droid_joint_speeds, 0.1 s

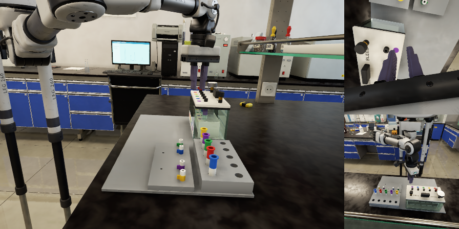R joints 32 106 -85 98 107 -92 -62, 719 169 193, 0 0 -100, -77 -64 0, 20. Torso joints 658. Base. Camera 845 -494 302, -29 91 -30, 95 31 4

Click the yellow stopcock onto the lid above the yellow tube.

[0.50, -0.15, -0.02, 0.17, -0.15, 0.04, -0.34, 0.82, 0.002, 0.000, 0.000, 0.00]
